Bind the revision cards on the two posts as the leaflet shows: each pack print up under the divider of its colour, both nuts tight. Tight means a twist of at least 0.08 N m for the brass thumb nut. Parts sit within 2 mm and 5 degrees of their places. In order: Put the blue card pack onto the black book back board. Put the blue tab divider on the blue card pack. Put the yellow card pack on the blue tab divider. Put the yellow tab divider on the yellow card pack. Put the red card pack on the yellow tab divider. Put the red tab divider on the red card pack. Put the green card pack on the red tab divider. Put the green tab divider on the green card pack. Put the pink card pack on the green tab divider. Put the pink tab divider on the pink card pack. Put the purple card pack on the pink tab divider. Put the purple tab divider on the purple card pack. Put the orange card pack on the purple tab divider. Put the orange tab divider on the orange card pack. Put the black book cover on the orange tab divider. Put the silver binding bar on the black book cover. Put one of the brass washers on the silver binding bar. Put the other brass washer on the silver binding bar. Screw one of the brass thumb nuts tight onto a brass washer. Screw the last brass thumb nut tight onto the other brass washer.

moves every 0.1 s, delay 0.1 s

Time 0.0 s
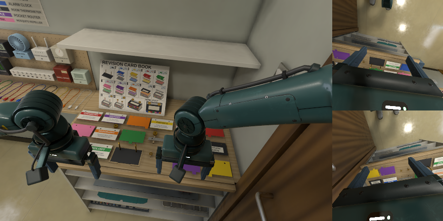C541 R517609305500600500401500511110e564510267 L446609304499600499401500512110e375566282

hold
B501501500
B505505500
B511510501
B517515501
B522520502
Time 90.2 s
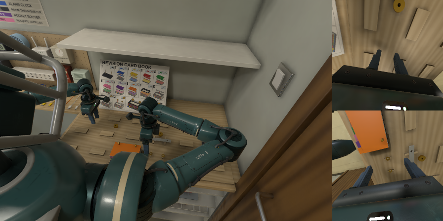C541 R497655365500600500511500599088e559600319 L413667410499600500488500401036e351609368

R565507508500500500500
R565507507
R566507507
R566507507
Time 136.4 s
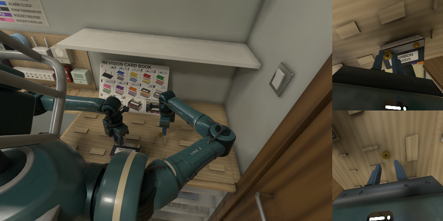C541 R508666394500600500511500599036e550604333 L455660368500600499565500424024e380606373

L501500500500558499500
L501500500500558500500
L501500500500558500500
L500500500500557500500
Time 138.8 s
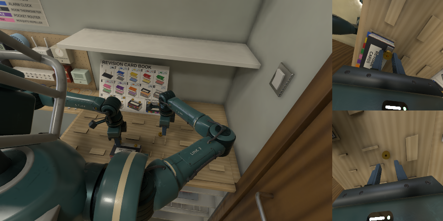C541 R508666394500600500511500599036e550604333 L455660368500600500492500600034e380600373

L500500500500499500500
L500500500500496500500
L500500500500477500500
L500500500500456500500
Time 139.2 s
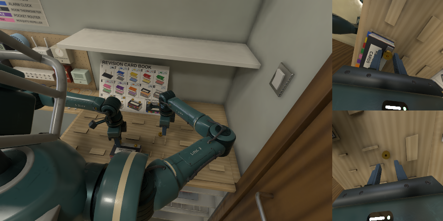C541 R508666394500600500511500599036e550604333 L455660368500600500478500598032e380600373

L500500500500445500500
L500500500500443500500
L500500500500442500500
L500500500499442500500
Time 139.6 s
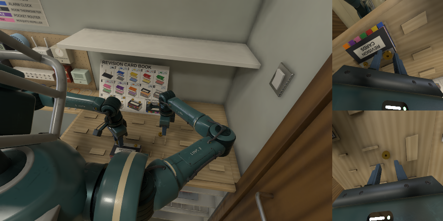C541 R508666394500600500511500599036e550604333 L455660368500600500414500551032e380600373

L500501500499443500500
L500501500500443500500
L500500500500443500500
L500500500500443500500
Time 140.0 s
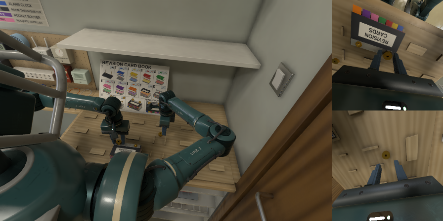C541 R508666394500600500511500599036e550604333 L455660368500600499405500470032e379602373

L500500500500443500500
L500500500500442500500
L500500500500443500500
L500500500500443500500
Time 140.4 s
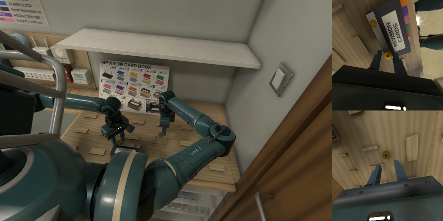C541 R508666394500600500511500599036e550604333 L455660368500600500459500409032e379603373

L500500500499443500500
L500500499499443500500e501509499
L500500500500443501500
L500500500500443501500
